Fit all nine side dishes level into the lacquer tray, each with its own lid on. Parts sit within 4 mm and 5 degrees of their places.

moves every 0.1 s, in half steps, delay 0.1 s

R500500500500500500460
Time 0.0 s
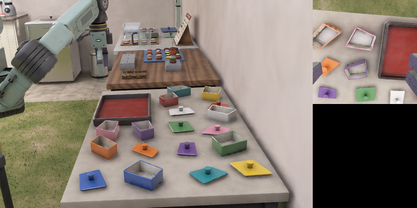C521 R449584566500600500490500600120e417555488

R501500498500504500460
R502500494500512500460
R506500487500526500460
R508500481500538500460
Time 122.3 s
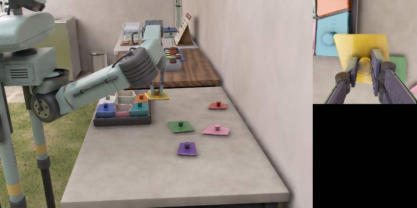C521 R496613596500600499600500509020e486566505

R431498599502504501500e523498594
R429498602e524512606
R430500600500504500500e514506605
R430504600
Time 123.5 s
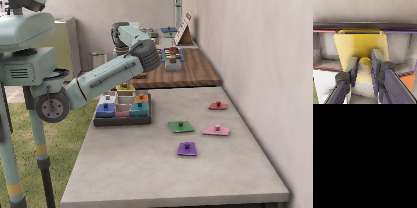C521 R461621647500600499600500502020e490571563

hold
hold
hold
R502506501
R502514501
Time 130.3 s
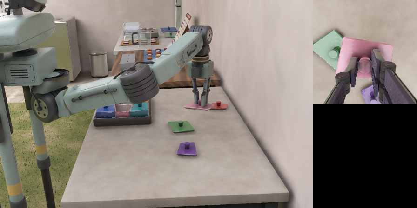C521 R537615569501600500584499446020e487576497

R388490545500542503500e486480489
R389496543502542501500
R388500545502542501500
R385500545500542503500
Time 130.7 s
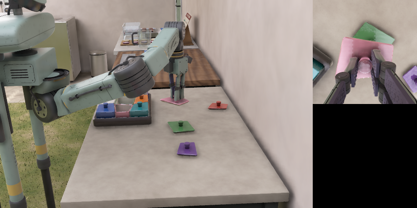C521 R514613578501600500564499423020e484571495

R388500545500542503500e497476516
R388502545500542503500e509494523
R385504545502542501500e516500531
R386506546502542501500e519502539
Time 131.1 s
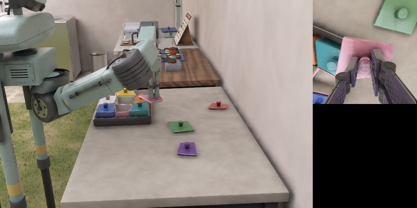C521 R491613587500600500539499408020e483566498

R386510546502542501500e523504550
R395518543500538503500e527508556
R411528535500532503500e531522557
R437534526502524501500e525524544
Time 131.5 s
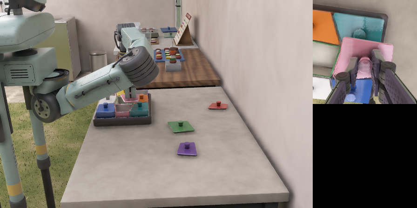C521 R469616596500600500512500401020e487566507

R464536515502514501500e515520526
R484530507
R496518502
hold
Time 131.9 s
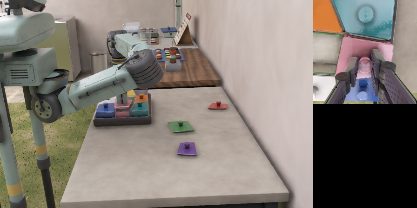C521 R462622599500600500503500400020e491570513

hold
hold
R500508500
R501514498
R501518498
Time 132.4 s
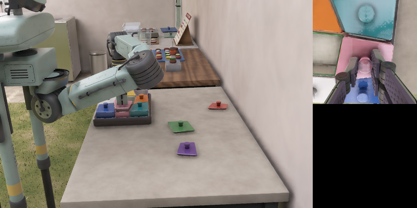C521 R462624599500600500503500400020e491570513

R500518500
hold
R500504500500500500516
hold
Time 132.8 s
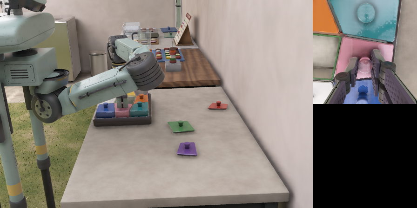C521 R462627599500600500503500400020e491571513

hold
hold
hold
hold
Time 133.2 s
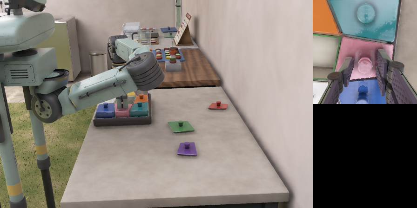C521 R462627599500600500503500400036e491571513

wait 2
R500488500
R500474500
R505464497
R515464494500502500508
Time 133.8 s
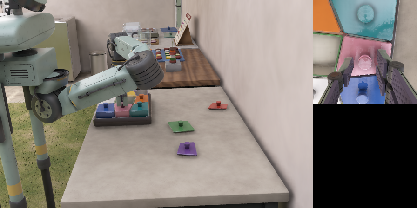C521 R462623599500600500503500400036e491570513

R537470487
R559480476500504500500e494514466
R582488467500506500500e493522455
R601492459498506499500e491524451
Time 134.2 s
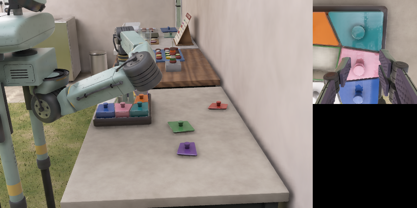C521 R471618595500600500501500400044e489570508

R611496454498506499500e490524453
R609498456500508500500e491524461
R611502457500508500500e491522467
R614508454498508499500e486502470
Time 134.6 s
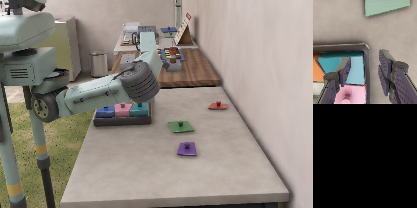C521 R493617586499600500496500400044e487576499

R612518455500506497500e484488476
R601524459500506497500
R582538467
R560548477500504497500
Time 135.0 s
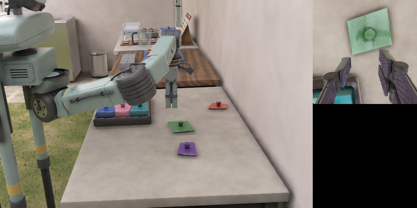C521 R515621577499600500491500400044e485576494

R532546490
R510534498
R500518500
hold
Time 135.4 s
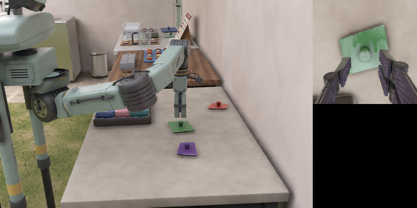C521 R521629575500600500490500400044e486581492

hold
hold
R500512503
R500524503
R500538500
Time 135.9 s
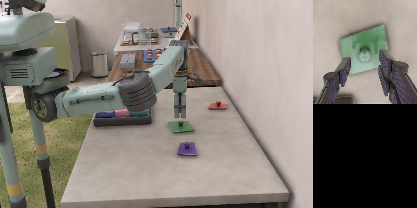C521 R521630575500600500490500400044e486581492

R500544500500500500490
R500538500
R500526500500500500460
R500514500500500500460
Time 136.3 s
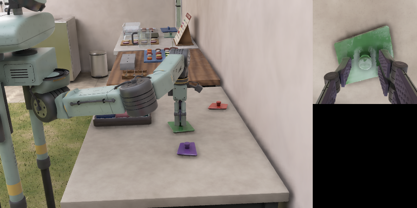C521 R521638575500600500490500400040e486585491

hold
R500502500
hold
hold
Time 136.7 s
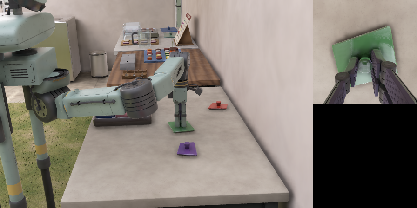C521 R521640575500600500490500400020e486586491

R500488500
R499472502
R493446505500492500500
R487426510500484500500
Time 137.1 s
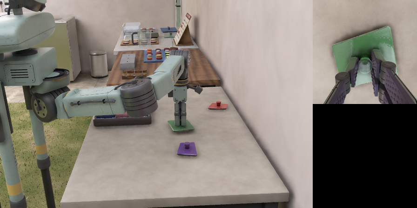C521 R521638575500600500490500400020e486585492

R476420519500466500500
R466424529500450500500
R458440535500440500500e510488526
R454456537499436502500
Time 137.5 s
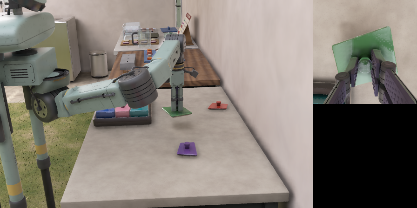C521 R516622578500600500513500401020e486578495

R452470539499434502500e507482526
R451476540500432500500e501468527
R451482540502432501500e505482528
R450488542502430501500
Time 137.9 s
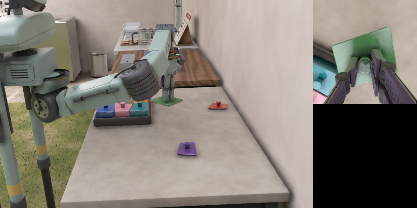C521 R507615586500600499556499417020e488574500

R451492540502432501500
R452494539500434500500
R452496539500434500500
R451500540500432500500e508488535
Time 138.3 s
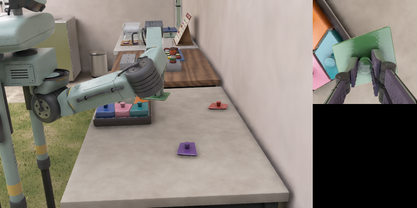C521 R497613595500600500589500454020e491575507

R451500540500432500500e505482535
R452500539500432500500
R451500540502430501500
R451502540499432502500
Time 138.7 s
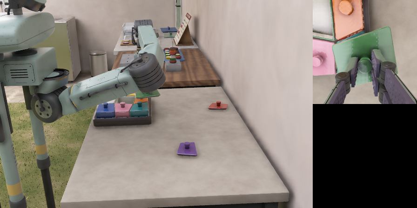C521 R487613603501600500600499501020e493573515

R452502539500434500500
R451504540500432500500e503488544
R452506539502432501500e498484543
R452506539500434500500
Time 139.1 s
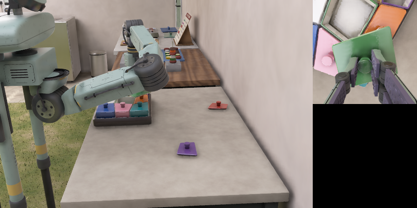C521 R476614611500600500587500548020e495575526

R452512539500436500500
R454516537500436500500
R462522531502446501500
R470526524502458501500
